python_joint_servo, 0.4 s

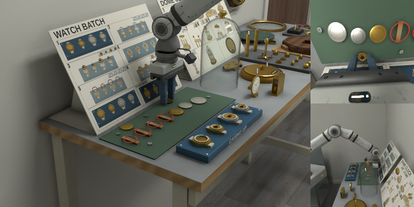R joints -27 53 76 0 52 10, 644 291 21, -1 -1 -100, -29 96 0, 29. Torso joints 530. Camera -326 1073 565, 73 -55 -41, -61 -80 -1
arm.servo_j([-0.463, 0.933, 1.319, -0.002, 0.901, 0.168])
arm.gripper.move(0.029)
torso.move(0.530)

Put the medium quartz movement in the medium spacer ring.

arm.servo_j([-0.462, 0.922, 1.322, -0.002, 0.909, 0.167])
arm.gripper.move(0.022)
